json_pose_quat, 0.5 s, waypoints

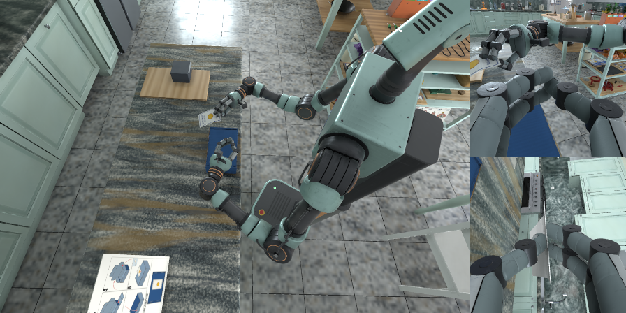R 568 36 1100, 17 98 -4, 4 3 100, 0, tips 0 -8 145, 12 5 146, -12 5 146. L 427 154 1130, 19 -98 -10, -98 -19 -2, 0, tips 0 5 145, 12 -3 146, -12 -3 146. Base. Camera 194 554 1910, 21 -40 -89, -86 -51 3
{"right": {"position": [0.568, 0.036, 1.100], "rotation": [0.049, 0.072, 0.718, 0.691], "gripper": 0.000, "thumb": [0.000, -0.008, 0.145], "index": [0.012, 0.005, 0.146], "middle": [-0.012, 0.005, 0.146]}, "left": {"position": [0.427, 0.154, 1.130], "rotation": [0.423, 0.567, -0.477, 0.521], "gripper": 0.000, "thumb": [0.000, 0.005, 0.145], "index": [0.012, -0.003, 0.146], "middle": [-0.012, -0.003, 0.146]}, "base": [0.000, 0.000, 0.000]}

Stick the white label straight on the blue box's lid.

{"right": {"position": [0.569, 0.036, 1.100], "thumb": [0.000, 0.005, 0.138], "index": [0.012, -0.007, 0.141], "middle": [-0.012, -0.006, 0.141]}, "left": {"position": [0.428, 0.153, 1.130], "rotation": [0.420, 0.563, -0.482, 0.523], "thumb": [0.000, 0.005, 0.144], "index": [0.012, -0.002, 0.146]}, "base": [-0.039, 0.112, -0.118]}
